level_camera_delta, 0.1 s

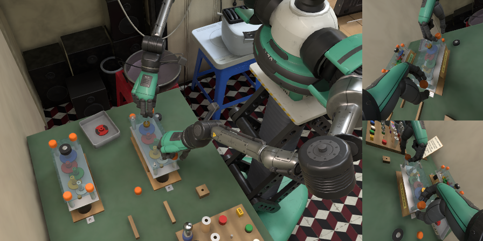R -105 942 823, 0 100 0, -30 0 -95, 28, tips 15 25 125, 24 68 126, 7 69 125, -10 40 66, -22 39 59. L -20 942 635, 1 100 0, 92 -1 -39, 27, tips 14 -26 124, 24 -67 125, 7 -69 126, -10 -40 64, -22 -39 57. Base. Camera 1085, 0 77 63, 100 0 0

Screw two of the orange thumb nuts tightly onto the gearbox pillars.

R499499499500464500499t500500500i500500500m500500500r500500500l501500501 L498499500499463501499t500500500m500501500r500500500l500500501 B500500500
